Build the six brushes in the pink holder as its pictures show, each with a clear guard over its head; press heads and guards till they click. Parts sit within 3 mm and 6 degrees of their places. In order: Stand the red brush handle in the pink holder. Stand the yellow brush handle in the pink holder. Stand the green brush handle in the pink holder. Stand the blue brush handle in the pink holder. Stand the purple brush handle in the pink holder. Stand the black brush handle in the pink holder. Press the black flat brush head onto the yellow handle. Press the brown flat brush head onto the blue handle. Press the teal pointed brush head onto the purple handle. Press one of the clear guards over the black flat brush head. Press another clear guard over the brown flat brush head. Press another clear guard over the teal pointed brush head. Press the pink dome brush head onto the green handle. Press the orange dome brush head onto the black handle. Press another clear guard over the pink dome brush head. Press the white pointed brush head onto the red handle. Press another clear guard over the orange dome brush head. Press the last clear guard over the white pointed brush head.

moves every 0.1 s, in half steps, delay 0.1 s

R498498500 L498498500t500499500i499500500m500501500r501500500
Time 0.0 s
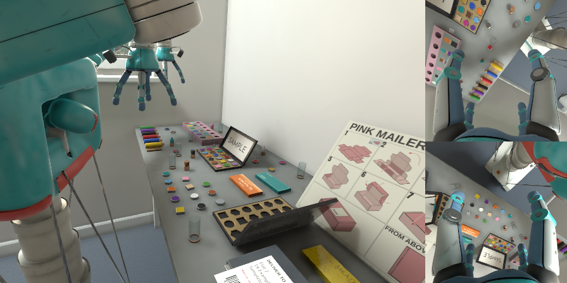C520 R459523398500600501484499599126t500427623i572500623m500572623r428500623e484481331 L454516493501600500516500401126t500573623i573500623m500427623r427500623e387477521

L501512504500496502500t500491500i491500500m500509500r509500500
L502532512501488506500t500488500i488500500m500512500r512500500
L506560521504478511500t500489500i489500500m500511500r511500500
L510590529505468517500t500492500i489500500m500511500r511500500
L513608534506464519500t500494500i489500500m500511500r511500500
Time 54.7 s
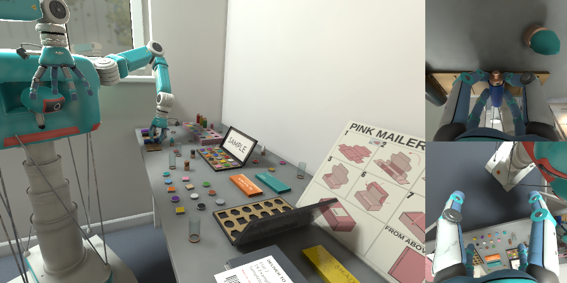C520 R395523417500600501563499578126t500427623i572500623m500572623r428500623e361480353 L433594521476597491590518459031t500522623i522500622m500478623r475500622e423488569

L498494502
L498476502
L500454500e457494519
L500442500
L498440500
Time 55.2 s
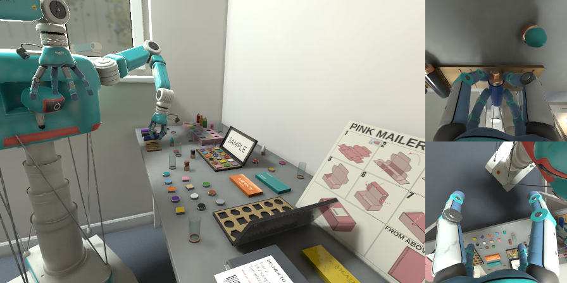C520 R395523417500600501563499578126t500427623i572500623m500572623r428500623e361480353 L433588522476597491590518459032t500523623i523500622m500477623r475500623e418487571

L498450500
L500462500
L500478500
hold
hold
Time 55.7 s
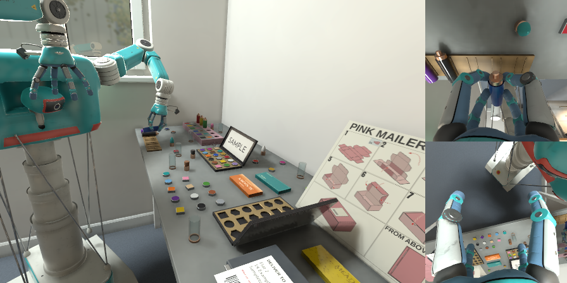C520 R395523417500600501563499578126t500427623i572500623m500572623r428500623e361480353 L433578522476597491590518459032t500523623i523500622m500477623r475500623e408485574

hold
hold
L514494511507498493500
L533490524513494481500
L554486538523490469500e485498505
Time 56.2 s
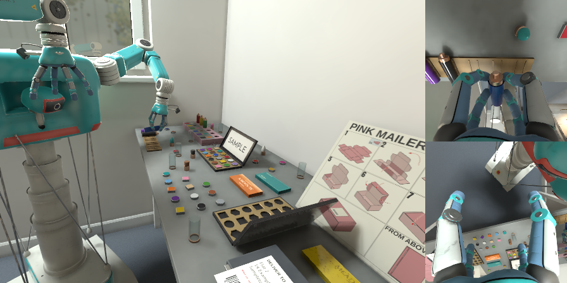C520 R395523417500600501563499578126t500427623i572500623m500572623r428500623e361480353 L436578523480598494591516461032t500523623i523500622m500477623r475500623e408485574

L568484548531486461500e494500501
L577484552534484457500e506496497
L582484553534484455500t500489495i485500494m499517492r516500493e515496495
L582482555534486455500t500487494i483500492m499520491r518500491e521500494
L582482557536486454500t500486493i481500491m499521489r520500490
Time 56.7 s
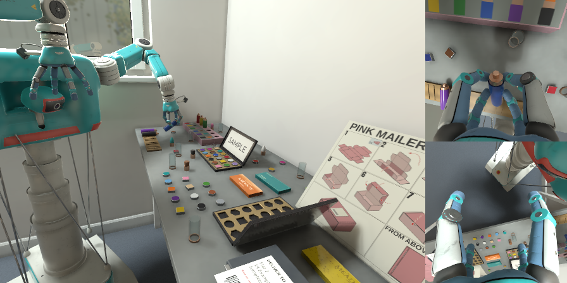C520 R395523417500600501563499578126t500427623i572500623m500572623r428500623e361480353 L456574537517596522596489475031t500522623i522500622m500478623r475500623e408484574

L582484555536484454500m499521490
L584484553536484454500m499521490
L584484555536484454500t500487494m499521490
L582486555536486454500
L582486555536486454500
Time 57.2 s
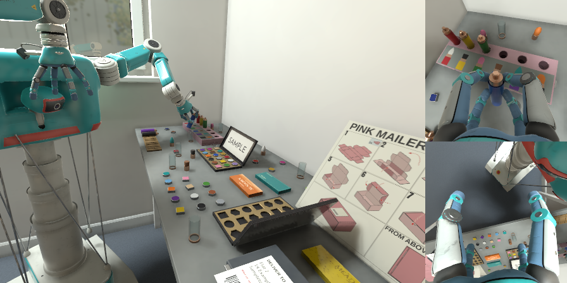C520 R395523417500600501563499578126t500427623i572500623m500572623r428500623e361480353 L480570553547569555588457480031t500522622i522500622m500478623r476500622e420485569

L580486554534486457500
L570494547529488462500
L556504538524490469500
L535514524515494481500
L514522511506496491500t500491497i488500496m499515494r514500494
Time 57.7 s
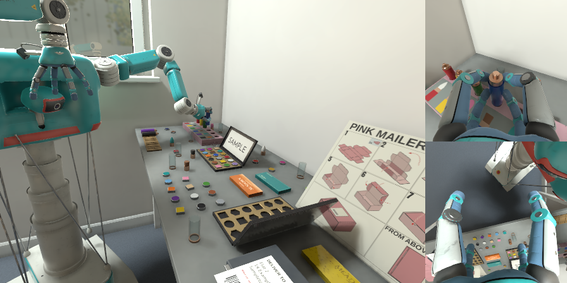C520 R395523417500600501563499578126t500427623i572500623m500572623r428500623e361480353 L499569566557533575572435474031t500522622i522500622m500478623r476500622e438493560

L501516504m499515494
L498506500m499515494
Li487500495m499515493
Lm499515493
Lm499515494
